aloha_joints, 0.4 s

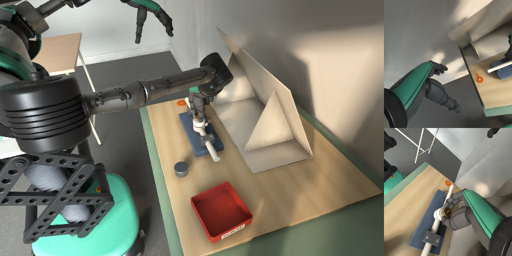R joints -50 117 49 86 140 -65 -73, 518 -303 94, -1 -2 -100, 20 98 -2, 24, tips 15 29 124, 24 68 125, 7 70 126, -10 43 56, -22 42 50. L joints 115 18 -79 98 71 -97 77, 496 -41 261, 0 0 -100, -100 0 0, 96, tips 15 12 123, 21 -106 124, 4 -106 125, -13 -107 122, -28 -104 102. Torso joints 219. Camera 269 -786 533, 31 67 -67, 89 -46 -5
[2.007, 0.320, -1.370, 1.714, 1.239, -1.696, 1.339, 1.00, 0.015, 0.012, 0.123, 0.021, -0.106, 0.124, 0.004, -0.106, 0.125, -0.013, -0.107, 0.122, -0.028, -0.104, 0.102, -0.868, 2.047, 0.852, 1.502, 2.442, -1.127, -1.269, 0.25, 0.015, 0.029, 0.124, 0.024, 0.068, 0.125, 0.007, 0.070, 0.126, -0.010, 0.043, 0.056, -0.022, 0.042, 0.050, 0.219]

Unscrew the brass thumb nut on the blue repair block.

[2.007, 0.320, -1.371, 1.713, 1.239, -1.695, 1.338, 1.00, 0.015, 0.012, 0.123, 0.021, -0.106, 0.124, 0.004, -0.106, 0.125, -0.013, -0.107, 0.122, -0.028, -0.104, 0.102, -0.527, 1.902, 0.564, 1.874, 1.897, -0.735, -0.201, 0.30, 0.015, 0.026, 0.124, 0.024, 0.070, 0.125, 0.007, 0.071, 0.125, -0.011, 0.042, 0.056, -0.021, 0.042, 0.050, 0.219]
